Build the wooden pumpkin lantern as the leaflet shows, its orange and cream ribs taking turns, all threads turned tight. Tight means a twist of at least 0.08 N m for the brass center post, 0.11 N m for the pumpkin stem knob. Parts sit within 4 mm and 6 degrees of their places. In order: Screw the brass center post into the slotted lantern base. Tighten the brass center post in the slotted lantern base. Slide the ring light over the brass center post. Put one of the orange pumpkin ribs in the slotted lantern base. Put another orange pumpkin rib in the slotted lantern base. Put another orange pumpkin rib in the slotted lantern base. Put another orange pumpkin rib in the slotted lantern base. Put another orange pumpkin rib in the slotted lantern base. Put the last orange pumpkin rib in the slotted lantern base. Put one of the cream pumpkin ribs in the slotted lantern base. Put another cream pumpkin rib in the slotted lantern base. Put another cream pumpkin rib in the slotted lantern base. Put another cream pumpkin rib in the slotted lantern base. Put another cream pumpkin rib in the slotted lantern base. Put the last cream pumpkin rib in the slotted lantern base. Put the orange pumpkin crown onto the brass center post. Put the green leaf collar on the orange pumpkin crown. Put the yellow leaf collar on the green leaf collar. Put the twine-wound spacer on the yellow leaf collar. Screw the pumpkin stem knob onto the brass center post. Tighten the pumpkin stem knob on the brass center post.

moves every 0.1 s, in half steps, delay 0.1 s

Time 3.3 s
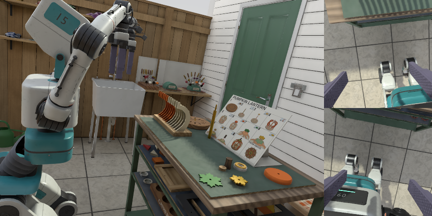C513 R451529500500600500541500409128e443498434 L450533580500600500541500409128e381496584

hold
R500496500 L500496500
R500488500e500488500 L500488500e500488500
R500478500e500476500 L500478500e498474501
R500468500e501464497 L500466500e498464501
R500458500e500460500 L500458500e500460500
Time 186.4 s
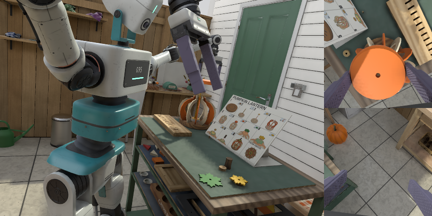C513 R528514385544587475451500413128e441475358 L576533621500600501400500501109e511498600

hold
hold
hold
L494520523
L487542549e497534513
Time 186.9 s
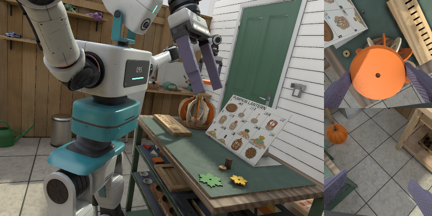C513 R528514385544587476451500413128e441475358 L576533621500600501400500501109e511498600

L480556557e493552517
L477560552e487554518
L485554532e489544514
L495542512e491534509
L500524500
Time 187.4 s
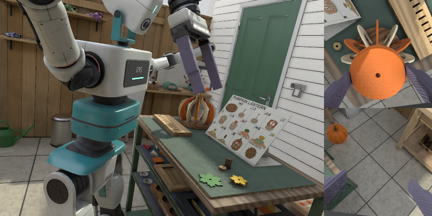C513 R528514386544587476451500413128e441475358 L571547634501600500400501501109e509510604

hold
hold
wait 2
L501502502
L504506503
L503506501
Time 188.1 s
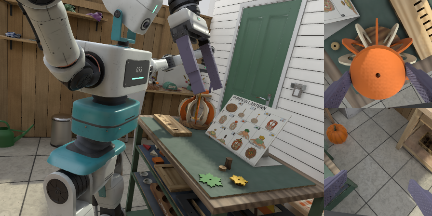C513 R528514385544587476451500413128e441475358 L571551634500600501400500501109e508512605

L500506500
L500514500
L500522500
L500522500
L500516500
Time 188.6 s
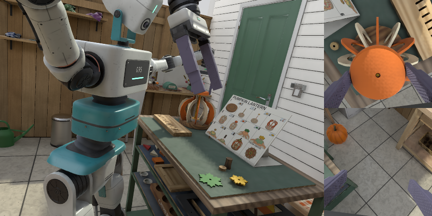C513 R528514385544587476451500413128e441475358 L572554634500600501400500501109e507514605

L500508500
hold
hold
L498502501
L498496501
L501496502
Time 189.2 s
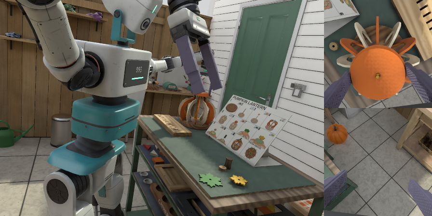C513 R528514385544587476451500413128e441475358 L572555634501600501400501501109e507514605

L500498500
L500504500
L500510500
L500508500
hold
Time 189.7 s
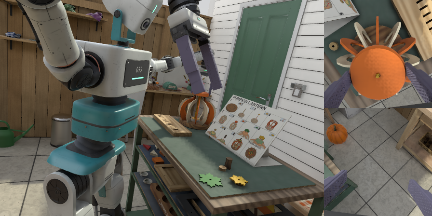C513 R528514385544587476451500413128e441474358 L572555634501600501400501501109e507514605

hold
L501502502
L501496502
hold
L500498500
L500504500
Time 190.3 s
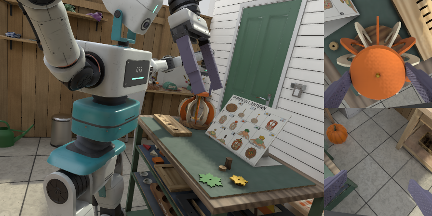C513 R528514385544587476451500413128e441475358 L572555634500600501400500501109e508514605

L500510500
hold
hold
hold
L499516498
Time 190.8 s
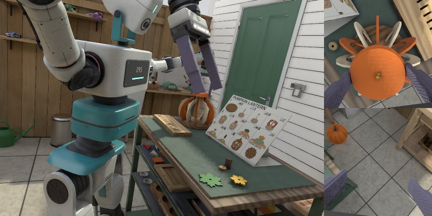C513 R528514385544587476451500413128e441475358 L572556634500600501400500501109e507515605

L499530498
L500526500
L502514499
L500506500
hold
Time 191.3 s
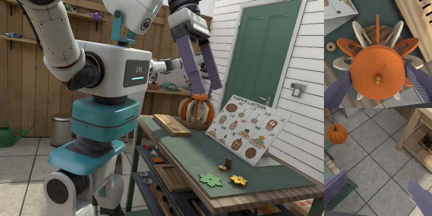C513 R528514386544587476451500413128e441475358 L572561634500600501400500501109e506517606

hold
L500502500500500500519
hold
hold
hold
hold
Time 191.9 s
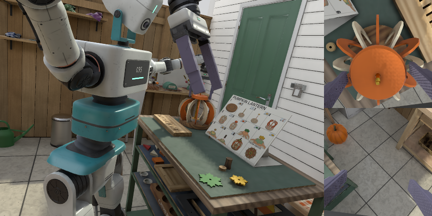C513 R528514385544587476451500413128e441475358 L572561634500600501400500501128e506517606

hold
L500480500
L500460500
L500448500
L504446494500500500484
L520458469500494500500
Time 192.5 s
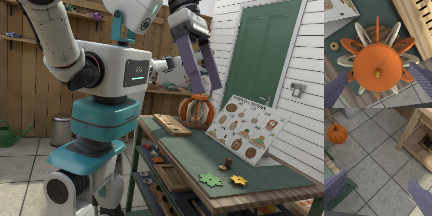C513 R528514385544587476451500413128e441475358 L572553634501600501400501501128e508514605

L538474438500490500500
L544490410500486500500
L541504392500484500500
L530516382498482501500
L521524377497482499500
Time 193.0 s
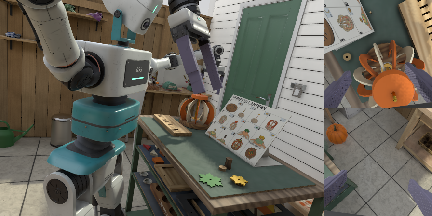C513 R528514385544587475451500413128e441474358 L582549613500600502401500489112e512509602

L510530374497480499500
L501532374497480499500
L497536374497480499500e504494496
L490538375497480499500
L489538376497480499500
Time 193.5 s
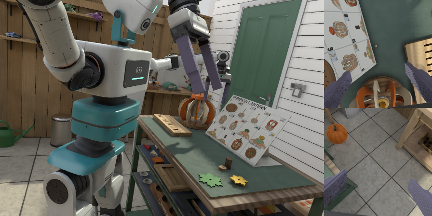C513 R528514385544587475451500413128e441475358 L583558579500600502404501471112e514510601

L487540377496482500500
L485542378496482500500
L483542378498482501500
L480542378498482501500e543474460
L481542379497482499500e544474455
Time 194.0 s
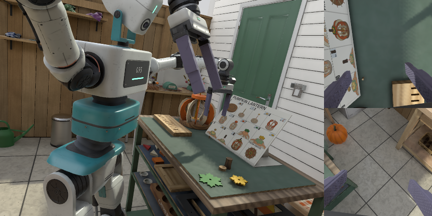C513 R528514385544587475451500413128e441475358 L579569545500600502411501454112e522506595

L481542379497482499500e549476446
L481542379497482499500e552480435
L481542379497482499500e554484425
L482542381497482499500e553490419
L482540381497484499500e550492409
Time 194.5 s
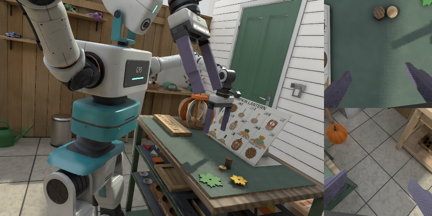C513 R528514385544587475451500413128e441475358 L574580513500600502420501440112e536499578

L482540381497484499500
L482540381497484499500
L483540383497484499500
L483540387497484499500e525512395
L483538392497484499500e517514397
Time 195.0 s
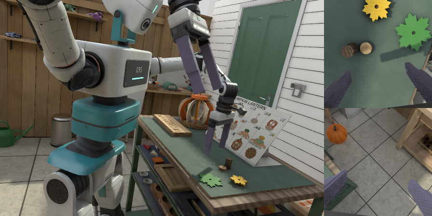C513 R528514385544587475451500413128e441475358 L569592481500600502431501428112e549500551

L485534400497486499500e510520405
L487532408497488499500e505524412
L490526422499488498500
L492520439499492498500
L494512467498496501500
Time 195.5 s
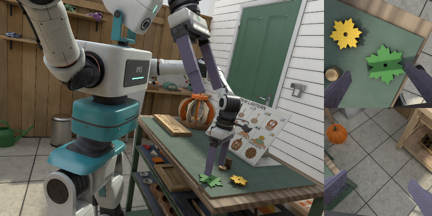C513 R528514385544587475451500413128e441474358 L565600456500600501440501420112e551506525

L499504489
L500500500499500498500
hold
hold
L495496503
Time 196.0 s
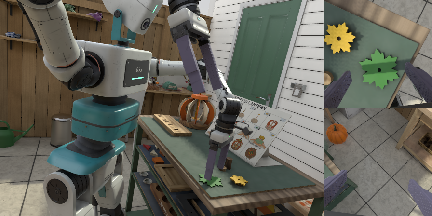C513 R528514385544587476451500413128e441474358 L565601453501600501441501419112e551507521

L491498505
L493514504
L498534501
L500542500
L501538502
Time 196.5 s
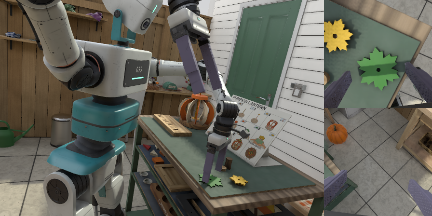C513 R528514385544587476451500413128e441474358 L564605454501600501441501419112e551509522

L500524500e499506494
L500510500
L500504500
L500504500
hold
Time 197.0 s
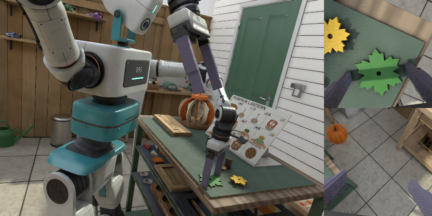C513 R528514385544587476451500413128e441475358 L564610454500600501441501419112e551511521

hold
L500504500500500500460
L500504500500500500460
L500502500502500499460
L500502500502500499460
L501502502502500499490
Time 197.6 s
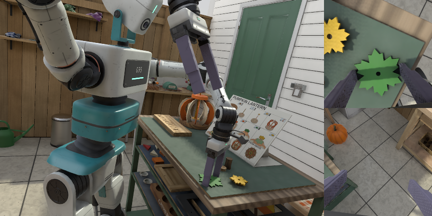C513 R528514385544587476451500413128e441475358 L563610454500600500441500419086e551511521

L501504502500500500490
L501504502500500500490
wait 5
L500486500
L500468504
L506454529
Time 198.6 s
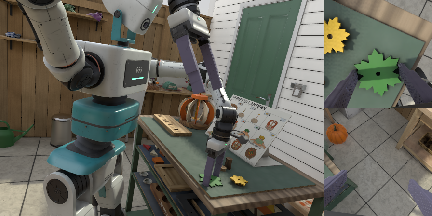C513 R528514385544587476451500413128e441475358 L564609454500600500441500419085e551511521

L508452556
L514452580e499462581
L516452597e492462591
L517452608503500501500e486470601
L518452614e479478605
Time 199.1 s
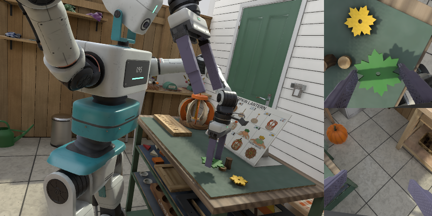C513 R528514385544587476451500413128e441475358 L566596470501600500441500419085e551502539

L519454618e471482607
L520456620e463488604
L520456620e457496600
L520456620e451502594
L521456622e448506587
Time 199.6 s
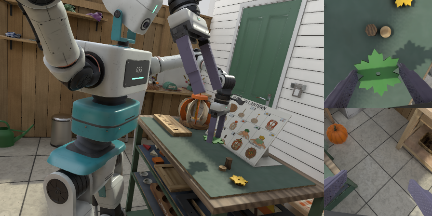C513 R528514385544587476451500413128e441475358 L571583502501600500441500419085e541498569

L520456622e446512579
L520458622503500501500e446518570
L521458622e448522560
L521458622e450522552
L520456622503500501500
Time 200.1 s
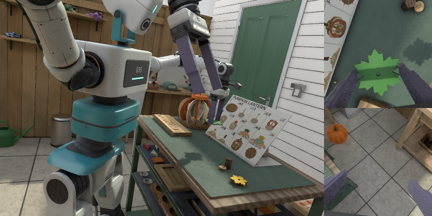C513 R528514385544587476451500413128e441475358 L576571535500600500441500420085e526502591

L520458622
L520458622
L518458623
L516458624
L512458626
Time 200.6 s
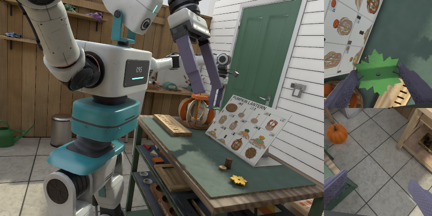C513 R528514385544587476451500413128e441475358 L581560568500600500440500420085e515509600

L510458625504500500500
L505462625e492488502
L498462624
L491464623
L480470620
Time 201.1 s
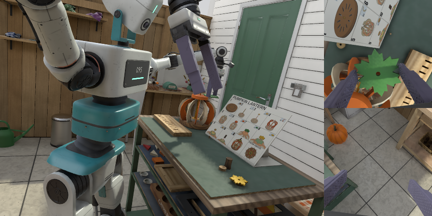C513 R528514385544587476451500413128e441475358 L582549602499600500440500420085e512508602

L473476610503502501500
L465484599502502499500
L460492581
L459502561e477508512
L476510532e480506510
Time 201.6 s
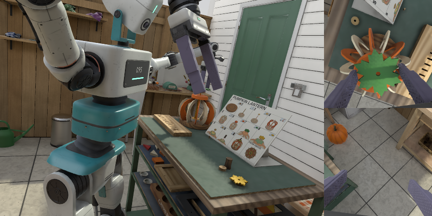C513 R528514385544587476451500413128e441475358 L574544629500600500439500420085e511508603

L492516511e489512505
hold
L500504500500500500500
L500500500
hold
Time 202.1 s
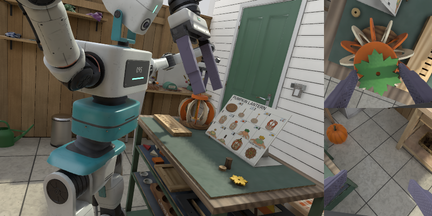C513 R528514385544587476451500413128e441475358 L571547634500600501439501420085e508510605

L503498501
L506492504
L511486504500502500500
hold
L503500501
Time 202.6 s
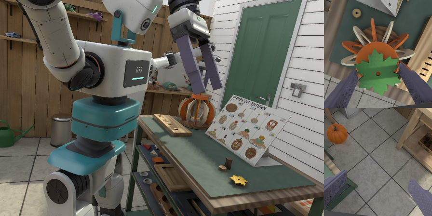C513 R528514385544587475451500413128e441475358 L572546634500600501439500421085e509507603

hold
L500508500
L502524499
L500538500
L498534501
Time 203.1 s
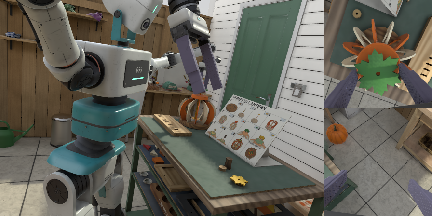C513 R528514385544587476451500413128e441475358 L572548634500600501439501421085e509509604

L500520500
L500508500
hold
hold
L500494500
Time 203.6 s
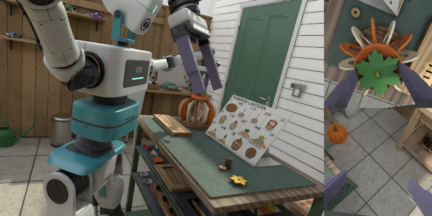C513 R528514385544587476451500413128e441475358 L572553634500600501439501421085e508512605

L500488500
hold
L500500500
L501508502
L501510502
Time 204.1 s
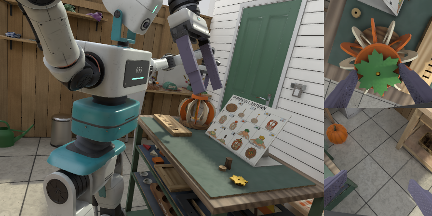C513 R528514385544587476451500413128e441475358 L572552634500600501439501421085e508511605

L500506500
hold
hold
L499494498
L501488497
hold
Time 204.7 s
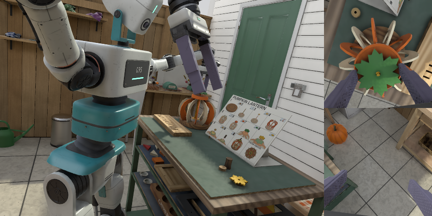C513 R528514385544587476451500413128e441475358 L572553634500600501439501421085e508512605

L500500500
L500508500
L500510500
L500506500
L500502500
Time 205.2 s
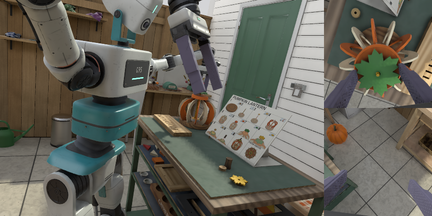C513 R528514385544587476451500413128e441475358 L572553634500600501439501421085e508512605

hold
hold
L501494502
L499488503
hold
L500500500
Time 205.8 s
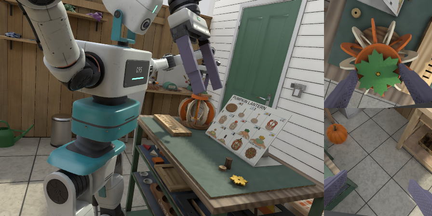C513 R528514385544587476451500413128e441475358 L572551634500600501439501421085e508511604

L500508500
L500510500
L501506502
hold
L500500500
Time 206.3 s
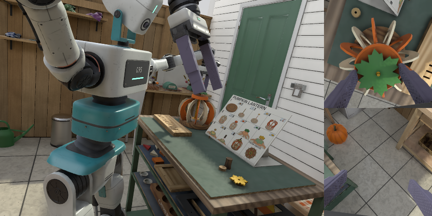C513 R528514385544587476451500413128e441475358 L572553634500600501439501421085e508512605

hold
hold
L499494498
L499488498
hold
L499500498
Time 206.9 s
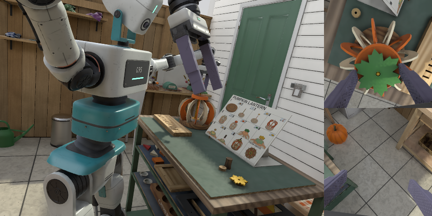C513 R528514385544587476451500413128e441475358 L572551634500600501439501421085e508511605

L499508498
L500510500
hold
L500502500
hold
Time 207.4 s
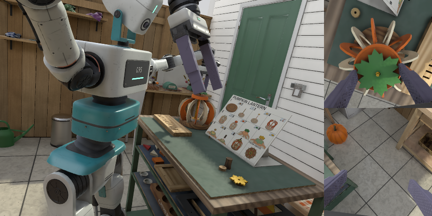C513 R528514385544587476451500413128e441475358 L572553634500600501439501421085e508512605

hold
L500494500
L503488501
hold
L502500499
L500508500
L498510501
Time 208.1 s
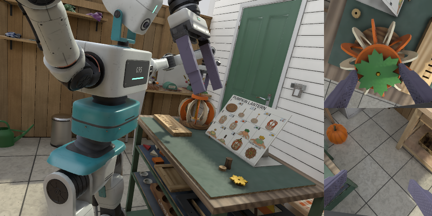C513 R528514385544587476451500413128e441475358 L573551634500600501439501421085e509511604

L500506500
hold
L500500500
hold
hold
L498492501
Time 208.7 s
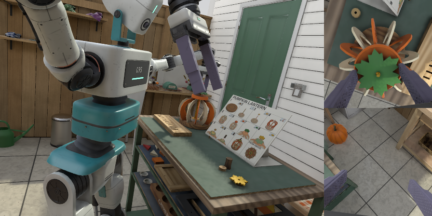C513 R528514385544587476451500413128e441475358 L573553634500600501439501421085e508512605

L498488501
hold
L500500500
L500506500
L500510500
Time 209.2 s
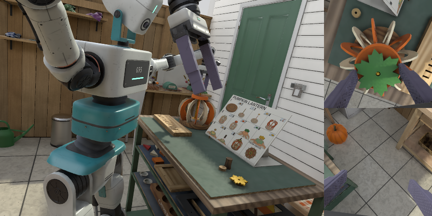C513 R528514385544587476451500413128e441475358 L572551634500600501439501421085e508511604

hold
L500502500
hold
hold
L500494500
L499488498
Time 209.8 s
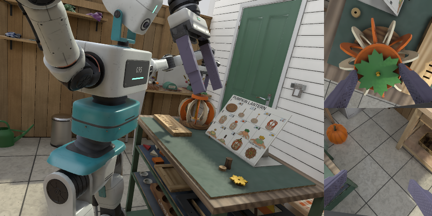C513 R528514385544587476451500413128e441475358 L572553634500600501439501421085e508512605

hold
L500500500
L500508500
L500510500
L500506500
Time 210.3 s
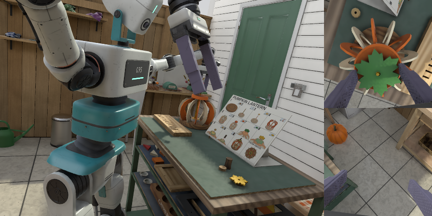C513 R528514385544587476451500413128e441475358 L572552634500600501439501421085e508512605

hold
hold
L501494502
L503488501
hold
L500500500
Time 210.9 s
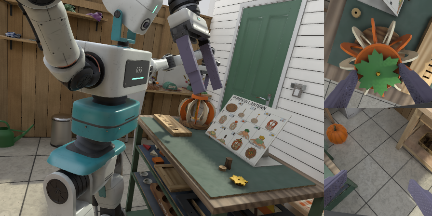C513 R528514385544587476451500413128e441475358 L572552634500600501439501421085e509511604

L499508503
L501510502
L500508500
hold
hold
